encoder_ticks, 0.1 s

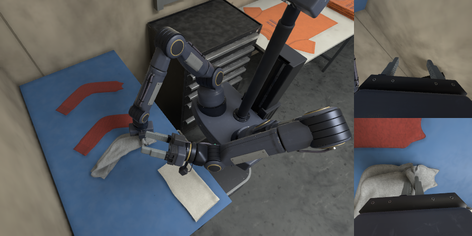R joints -17 41 -17 103 -17 37 -50, 471 -180 875, 4 -2 -100, -92 39 -4, 9. L joints -2 16 11 121 139 51 159, 524 33 1239, 73 -65 20, 50 71 49, 76. Torso joints 530. Base. Camera 625 330 1836, -32 -45 -83, -84 55 2
1859,2518,1860,3225,1851,2468,1484,9,2029,2232,2175,3423,3628,2626,3860,76,530,0,0,2048

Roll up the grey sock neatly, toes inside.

1864,2526,1861,3227,1853,2463,1483,8,2029,2231,2175,3423,3628,2625,3861,76,530,0,0,2048
